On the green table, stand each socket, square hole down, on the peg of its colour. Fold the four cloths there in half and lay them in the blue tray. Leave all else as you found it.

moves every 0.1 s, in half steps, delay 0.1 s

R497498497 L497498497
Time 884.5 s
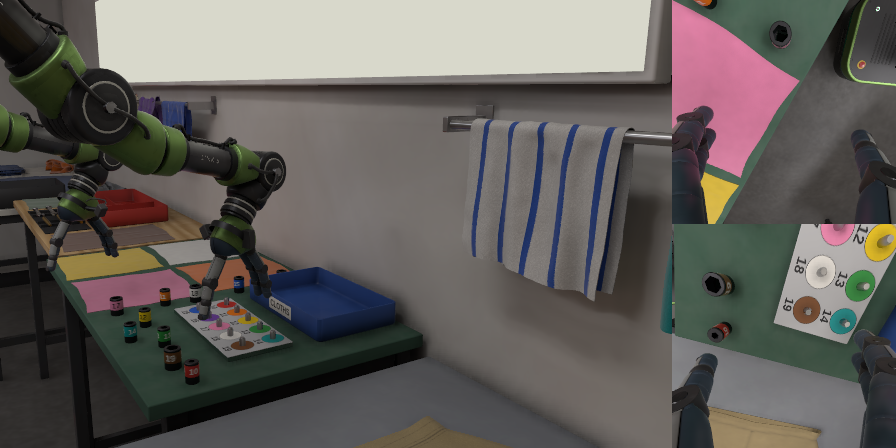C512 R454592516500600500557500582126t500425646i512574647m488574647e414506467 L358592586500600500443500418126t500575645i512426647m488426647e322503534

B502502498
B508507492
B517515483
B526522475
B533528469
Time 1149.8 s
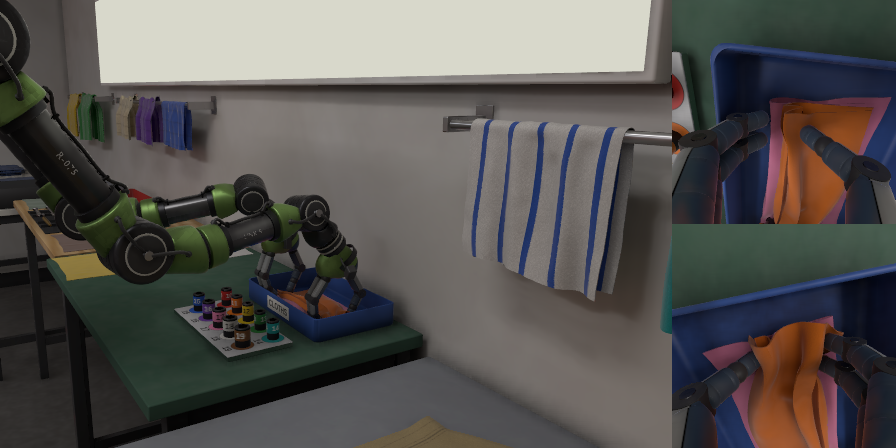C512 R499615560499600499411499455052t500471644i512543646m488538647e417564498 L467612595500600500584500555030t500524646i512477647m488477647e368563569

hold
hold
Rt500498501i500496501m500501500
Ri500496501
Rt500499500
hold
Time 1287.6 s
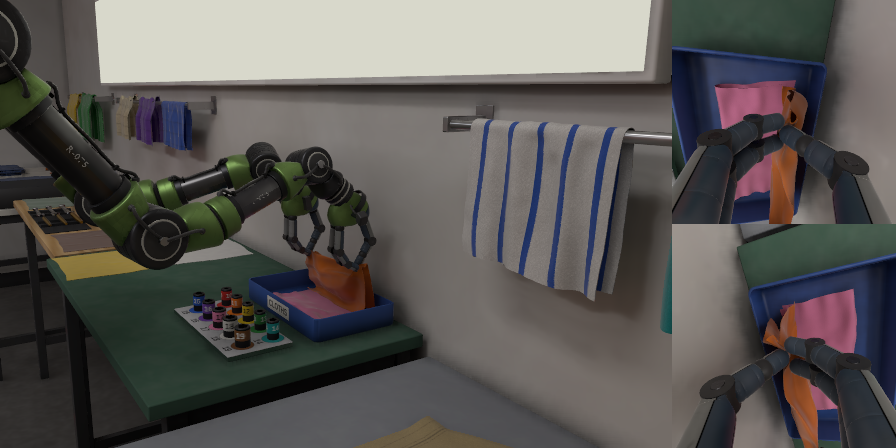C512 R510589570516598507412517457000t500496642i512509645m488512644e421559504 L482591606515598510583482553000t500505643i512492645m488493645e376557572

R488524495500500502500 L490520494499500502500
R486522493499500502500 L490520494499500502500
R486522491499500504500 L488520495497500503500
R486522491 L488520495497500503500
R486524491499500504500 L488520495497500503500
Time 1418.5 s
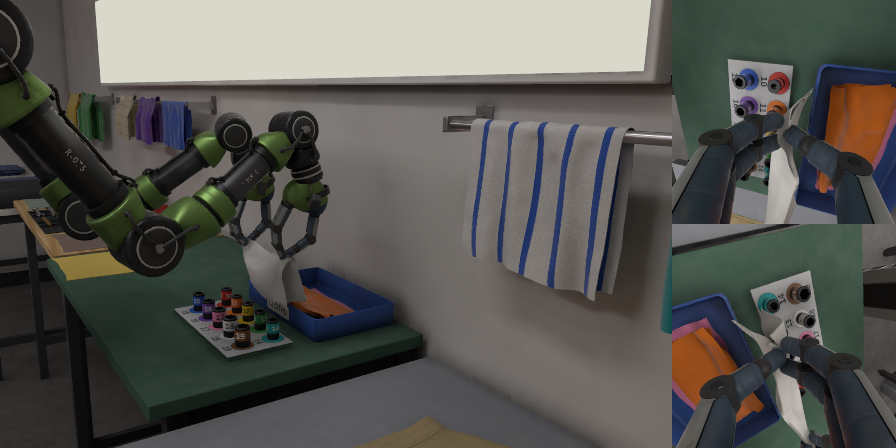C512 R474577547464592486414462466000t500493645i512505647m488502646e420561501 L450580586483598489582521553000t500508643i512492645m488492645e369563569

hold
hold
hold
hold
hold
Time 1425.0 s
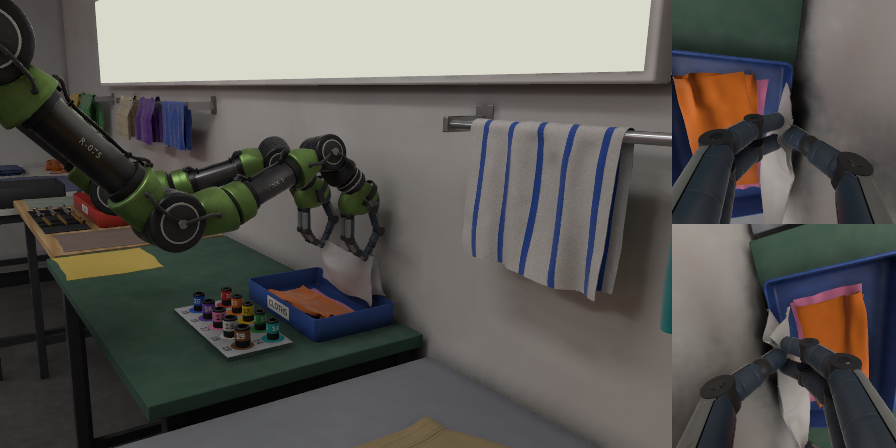C512 R514584573511599506411513456000t500493645i512505647m488501646e427553508 L490587612518598511582479553000t500508643i512492645m488492645e382551576

R496512499501500498500 L493510498
R495516497501500496500 L493514496
R493518498 L491516496
R493518496501500496500 L490514494
R493516496 L490512494
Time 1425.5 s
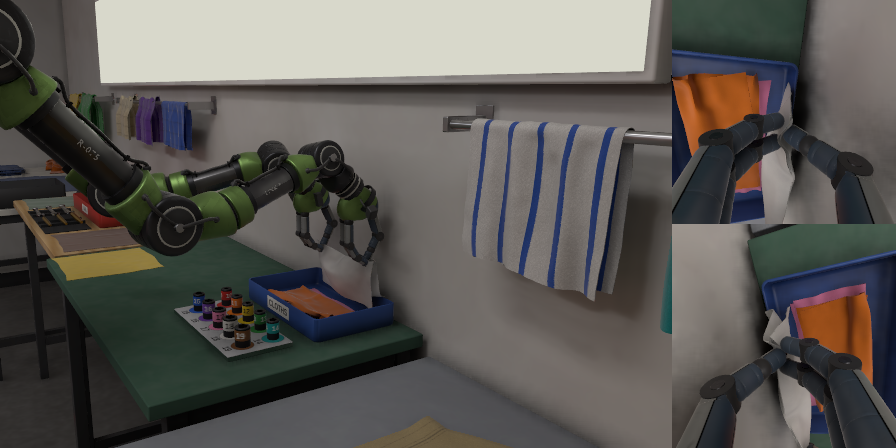C512 R513588573513599506411514456000t500493645i512505647m488501646e426555507 L489590612518598511582479553000t500508643i512492645m488492645e381552575

R492514494501500498500 L488510493
R490512494501500498500 L488508493
R486510491501500496500 L486508491
R483508490 L486508491
R481506488501500498500 L483508490500500502500
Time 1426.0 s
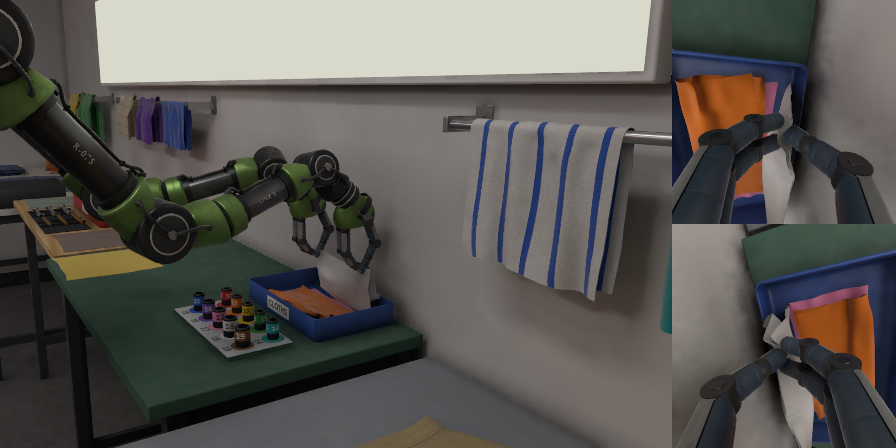C512 R512591572515599507412516456000t500493645i512505647m488501646e423558505 L487593611518598511582479553000t500508643i512492645m488492645e379555574

R478508487501500498500 L483506490
R479508489 L483506490
R481510488 L484508492
R483508490 L486510493
R483510490 L486510493
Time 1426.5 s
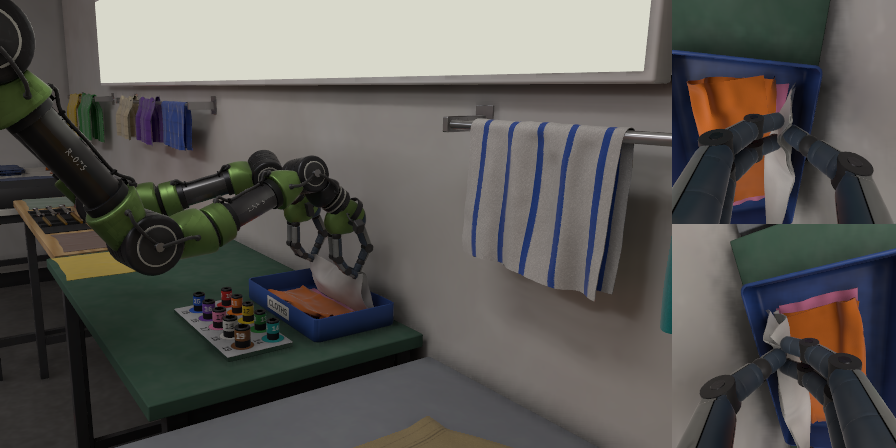C512 R508593569517598508412519456000t500493645i512505647m488501646e419561502 L484595608517598511582480553000t500508643i512492645m488492645e376557573

R486512491 L486512493
R486512491 L486512491
R486512491 L488512493
R486514491 L488512493
R486514491 L488512493
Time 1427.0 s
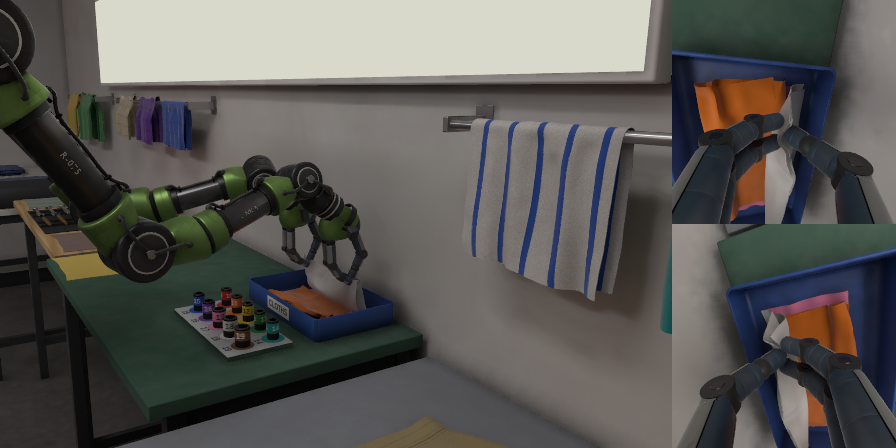C512 R505596567517598508412519456000t500493645i512505647m488501646e416564500 L481598607517598511582480553000t500508643i512492645m488492645e373560572

R486514491 L488512493498500500500
R486514491 L488512493
R486514493 L488514493499500502500
R488514493 L488514493
R488514493 L488514493
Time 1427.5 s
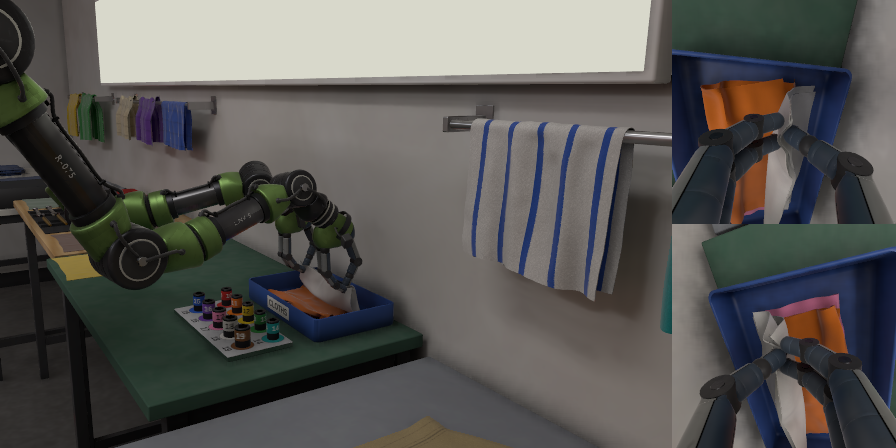C512 R502600566517598508412519456000t500493645i512505647m488501646e413566497 L479601605516598510582481554000t500508643i512492645m488492645e371561571

R487516491 L488514493
R488516493 L488514495
R488516493 L488514495499500502500
R488516493 L488514495
R488516493499500502500 L488514493
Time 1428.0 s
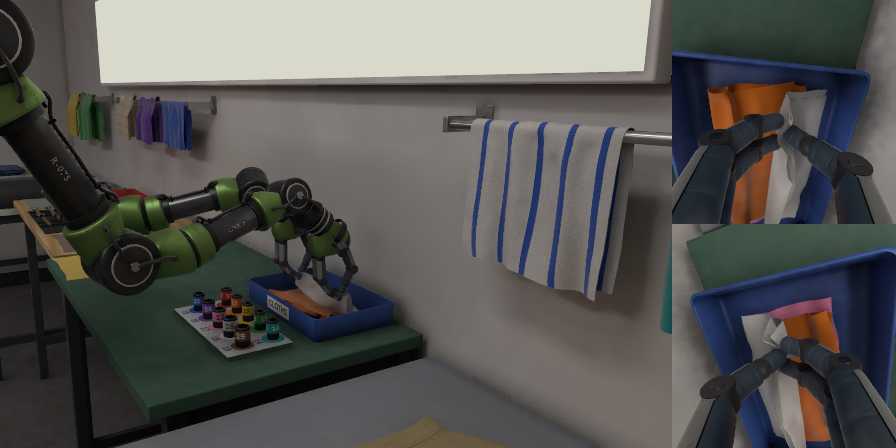C512 R500604564517598508412519456000t500493645i512505647m488501646e411568495 L477605604515598510582482554000t500508643i512492645m488492645e369563570

R488516493 L488514493
R488514493499500502500 L488514493499500502500
R488514493499500502500 L488514493
R488514493 L488512493499500502500
R486514491499500504500 L486510493499500502500
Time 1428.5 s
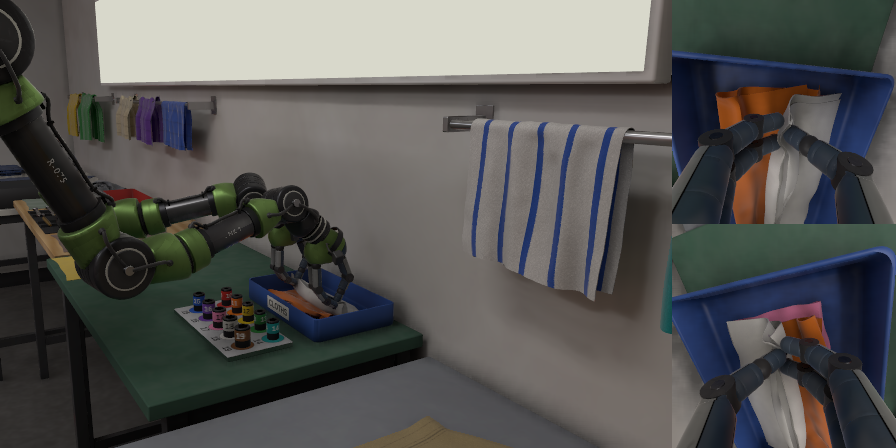C512 R498607562515599507412517456000t500493645i512505647m488501646e409569494 L474608603514599509583483554000t500508643i512492645m488492645e367564570

R486512491 L486508491499500502500
R485510489499500504500 L486510491497500503500
R483510490 L485508489497500503500
R483508490497500505500 L483506490497500505500
R481504490 L481502490
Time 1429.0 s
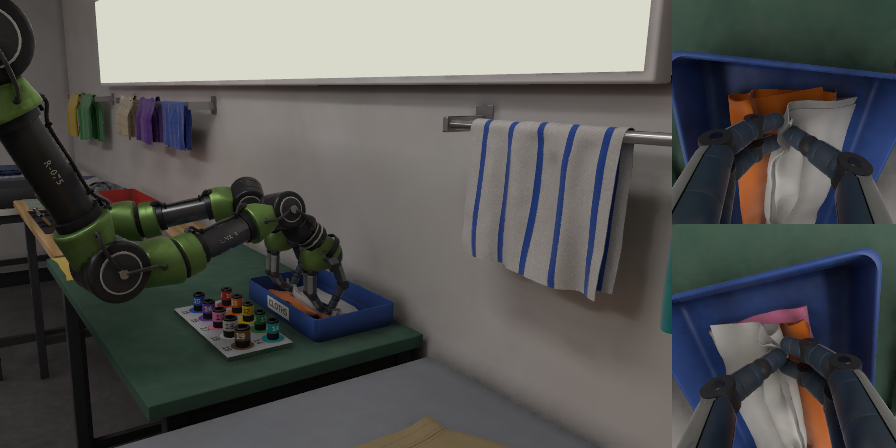C512 R495611560512599506411514456000t500493645i512505647m488501646e407570492 L471611600511599507583486554000t500508643i512492645m488492645e366565569

R481500490497500505500 L481500490497500505500
R483498490497500505500 L483498490
R486498491 L486498491497500505500
R488498493499500502500 L488498493
R490498494499500502500
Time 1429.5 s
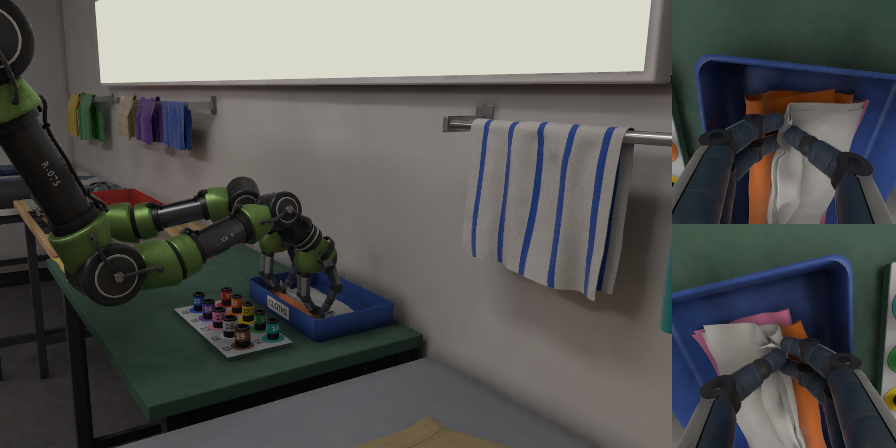C512 R491611558509600504411510456000t500493645i512505647m488501646e406571491 L468611598508600506583490554000t500508643i512492645m488492645e364566568

hold
L496498499
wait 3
Ri500490495
Rt500506497i500495497m500497498 Lt500497498i500503498m500503498
Rt500496499i500505499m500508500 Lt500505501i500496500m500496500
Rt500488501i500512500m500514501 Lt500510502i500491501m500491501
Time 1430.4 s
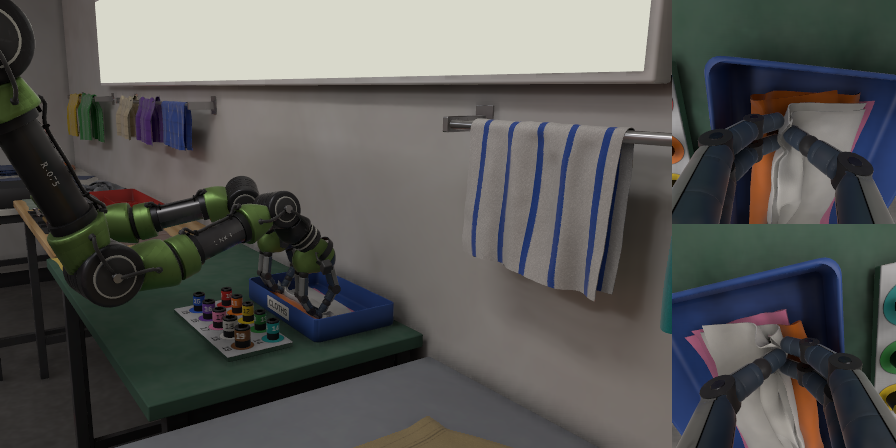C512 R490611558508600504411509456000t500493645i512506647m488502646e406571491 L467611598507600505583491554000t500508643i512491645m488492645e364566568

Rt500487501i500512500m500515501 Lt500511503i500490502m500490502
Li500494501m500493501
Rt500497500 Lt500503500m500497500
hold
Ri500503501
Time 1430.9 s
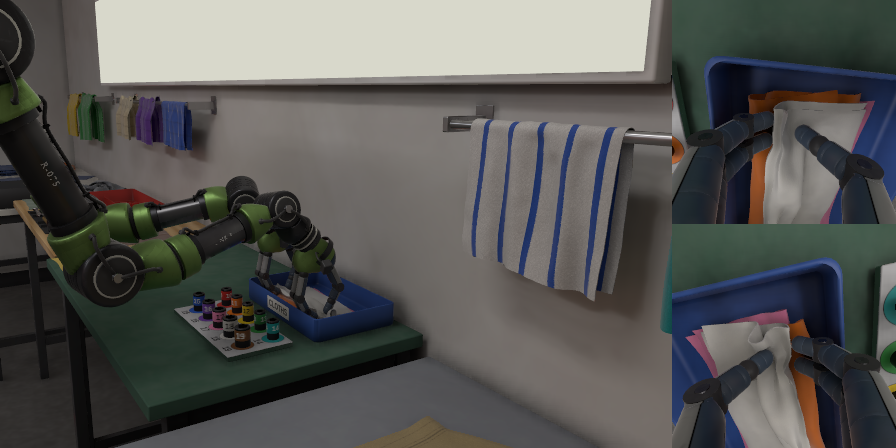C512 R490611558508600504411509456019t500481645i512516646m488517647e406571491 L467611598507600505583491554020t500519645i512482647m488482646e364566568

hold
Ri500504501
R498498500
Ri500504501
Ri500504501
Ri500504501
R500498500
R500496500 L498496499
R500490500 L500490500498500500500
R500484500500500502500 L500484500
R500474502i500501500 L500474500499500502500
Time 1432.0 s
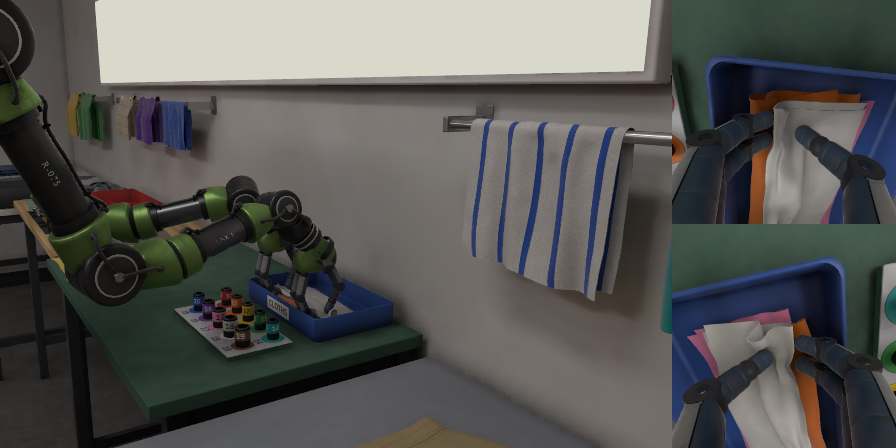C512 R491611558508600503411508456021t500481645i512520647m488518647e406571491 L467611598507600505583491554020t500519645i512482647m488482646e364566568

R502468501499500504500i500498499 L500468500497500505500
R502466501497500505500 L500466502497500505500
R503470503497500505500 L503470503497500505500
R506474507497500505500i500499500 L507474502497500505500
R509476510 L511476503497500505500
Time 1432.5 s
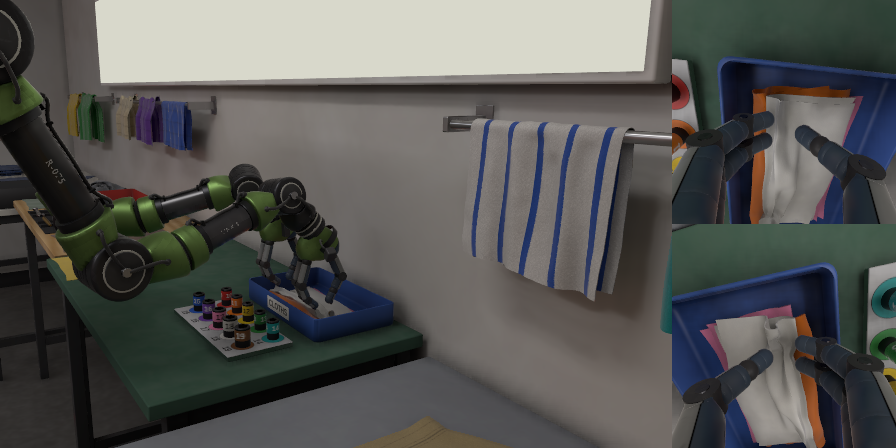C512 R491605558505600502411505455020t500481645i512519646m488518647e409569494 L468605598504600503584495555020t500519645i512482647m488482646e367564569

R514478515499500504500 L518478506497500503500
R518480516499500504500 L521482509497500503500
R519484518499500504500 L523484511499500502500
R519486518499500502500 L521486509499500502500
R514490515499500502500 L516490506499500502500
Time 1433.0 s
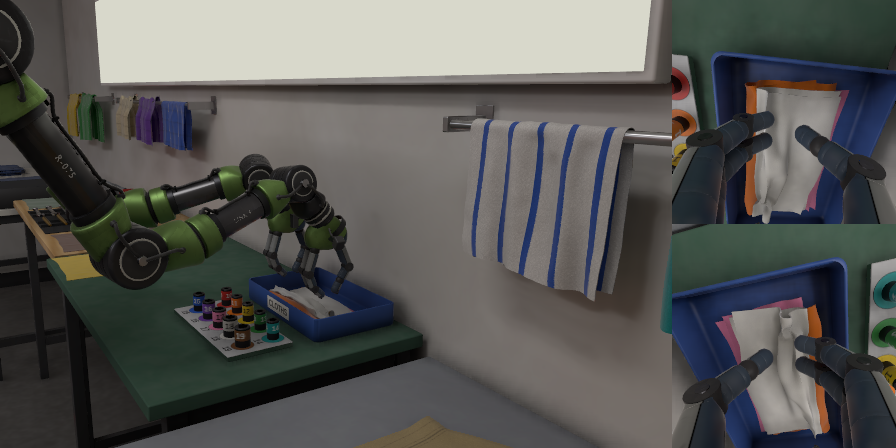C512 R495600562501600501411501455020t500481645i512518646m488518647e414565498 L472601600501600500584499555020t500519645i512482647m488482646e373560571

R508494508 L511494503
R503496503 L505496503
hold
hold
hold
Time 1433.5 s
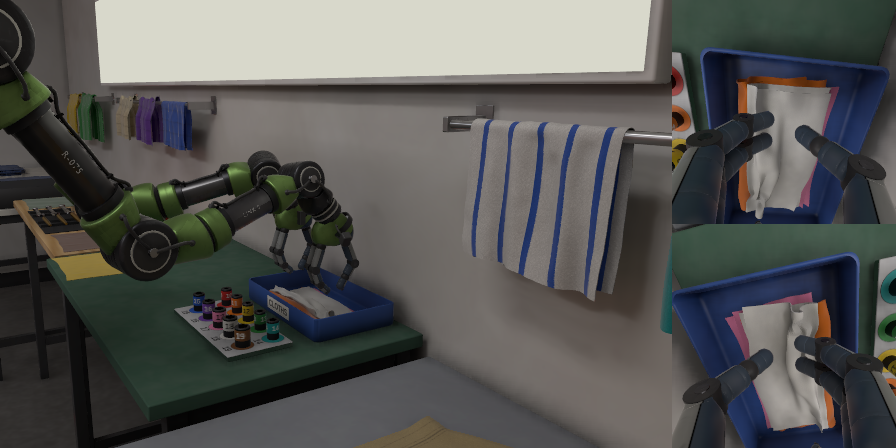C512 R497599564500600500411500455020t500481645i512518646m488518647e417563500 L474599601500600500584500555020t500519645i512482647m488482646e376557572

R498500500 L501500498
R502502501501500498500 L505502497501500498500
R506506501501500496500 L511504493
R509510502502500493500 L515508492503500495500
R511514502502500493500 L520510489504500493500
R515516503504500491500 L524512488506500492500
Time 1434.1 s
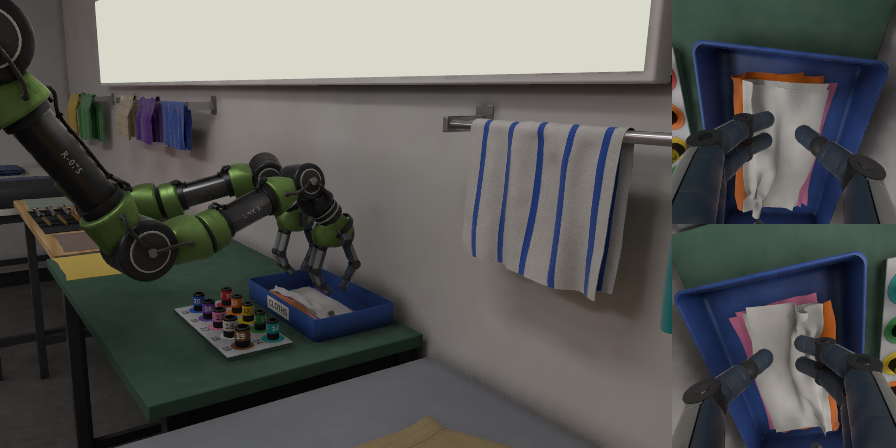C512 R498600564502600501411502455020t500481645i512518646m488518647e417563500 L476600600501600501584499555020t500519645i512482647m488482646e377557572

R517516502504500491500 L528512487506500492500
R517516502506500490500 L528514487504500493500
R515516503506500490500 L526516488504500491500
R515518503504500491500 L526516488504500491500
R513518503504500491500 L526514488506500492500
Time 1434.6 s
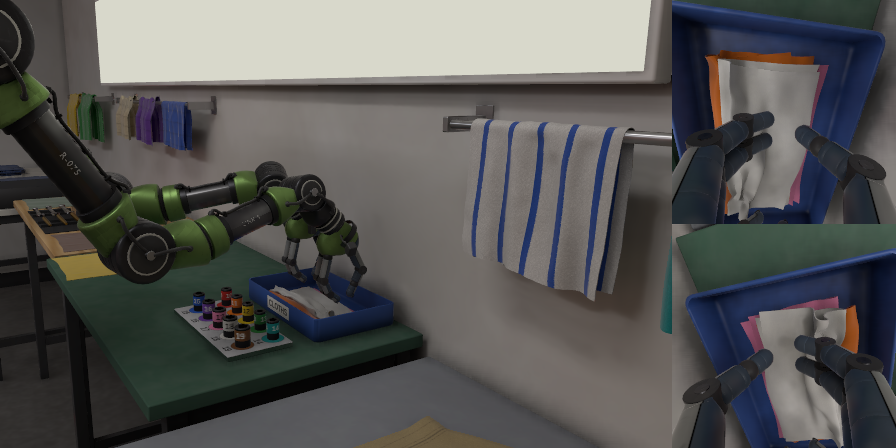C512 R502605565509600505411510456020t500481645i512518646m488518647e416564499 L483604598507600504583492555020t500519645i512482647m488482646e379555570

R511520502504500491500 L526514488506500492500
R506522501 L520520489504500493500
R504524501 L515526492
R500522500 L507528494501500496500
R498520500 L501526498501500498500
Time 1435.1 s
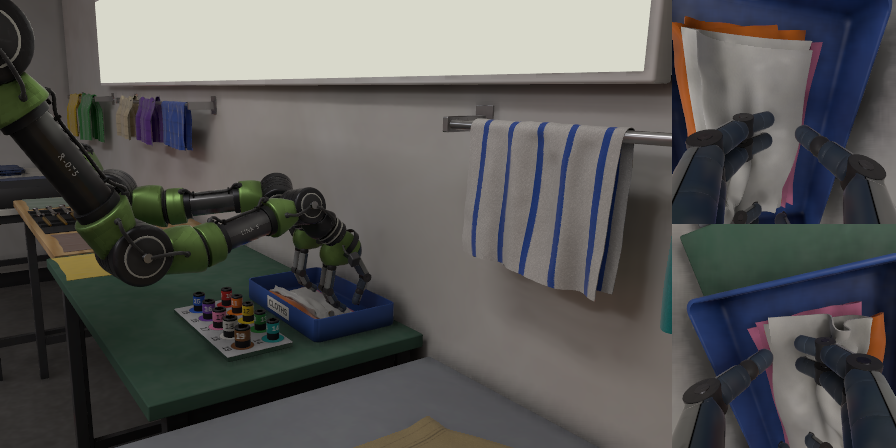C512 R505610565514599507412515456020t500481645i512518646m488518647e416565498 L489609595512599508583486554020t500519645i512482647m488482646e381554569

R498514500 L498518499
R498510500 L498510500
L498504500
hold
hold
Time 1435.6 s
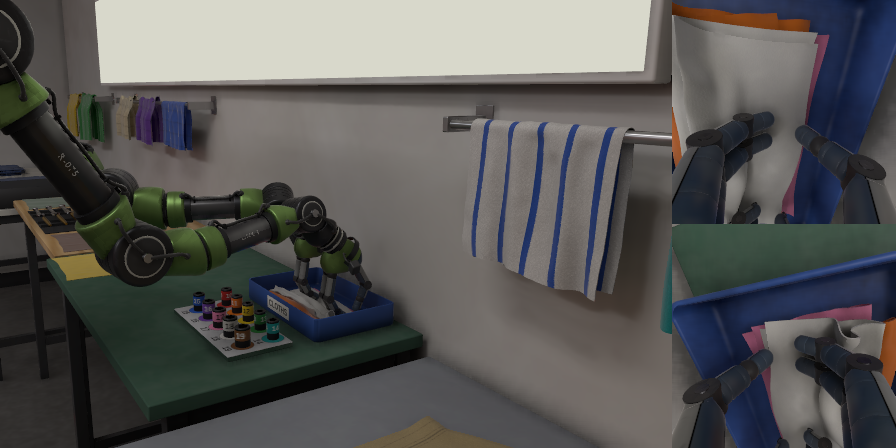C512 R505613566514599507412515456020t500481645i512518646m488518647e416565498 L489613595513599509583485554020t500519645i512482647m488482646e382553568

hold
hold
hold
hold
L496498501
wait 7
R498500499
hold
hold
hold
R498500500
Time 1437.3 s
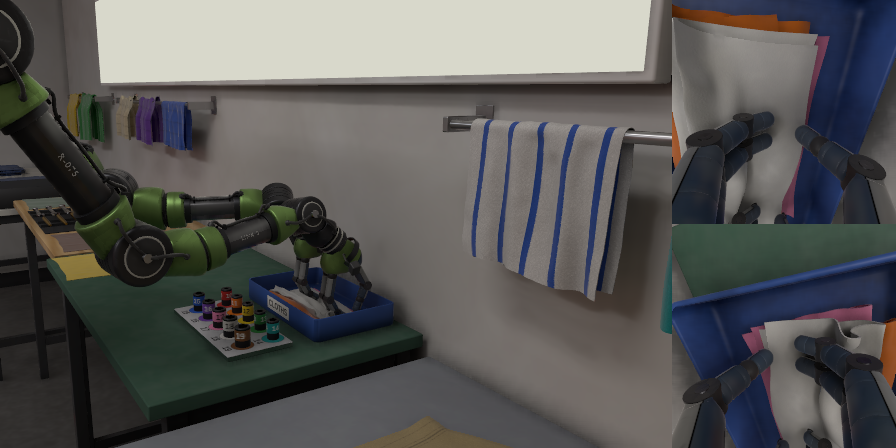C512 R505613565514599507412515456020t500481645i512518646m488518647e416565498 L489613595513599509583484554020t500519645i512482647m488482646e382553568

L498500499
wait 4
L498498500
R498500499 L498500500
L498502500
hold
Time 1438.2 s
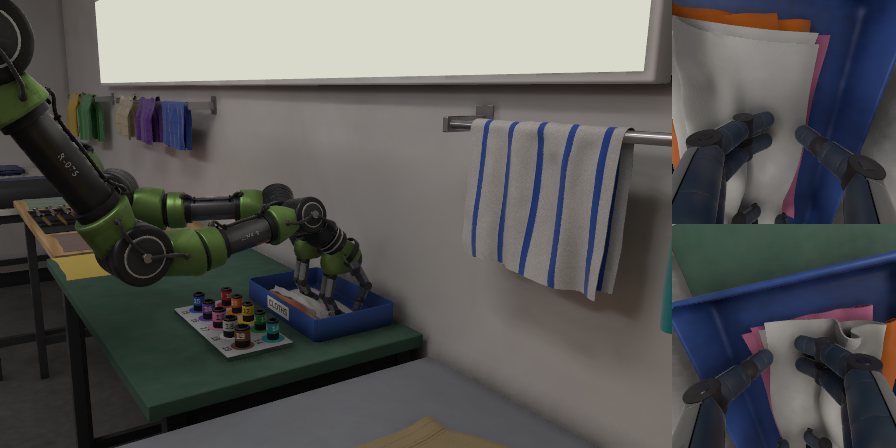C512 R506614565514599507412515456020t500481645i512518646m488518647e416565498 L489614595513599509583484554020t500519645i512482647m488482646e382553568

R498500500
L498500500
R500498502
R503498503 L500498502
R507498504 L500498502
R507500504 L501498504
R508498506 L500500502
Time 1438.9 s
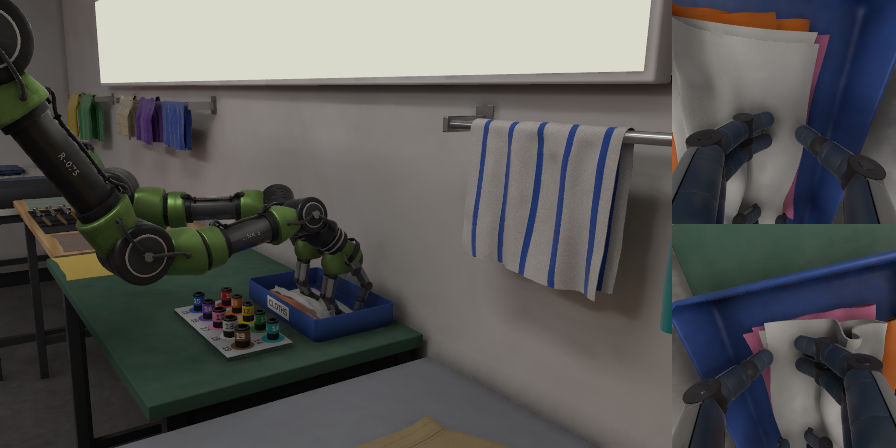C512 R506614566514599507412515456020t500481645i512518646m488518647e416564499 L490614595513599509583484554020t500519645i512482647m488482646e382553569

R506498507i500499501 L500500502
R505496505 L502498501
R505498505
R507498504 L500498502
R507498504 L500500502
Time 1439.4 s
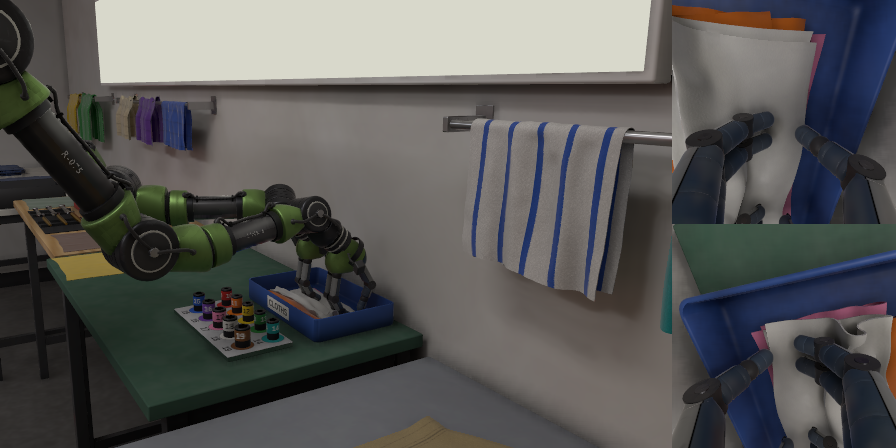C512 R508614567514599507412515456020t500481645i512518647m488518647e418563500 L491614596513599509583484554020t500519645i512482647m488482646e383552569

R507498504 L503500503
R505498505i500500499
R505498505 L503498503
R505498505
hold
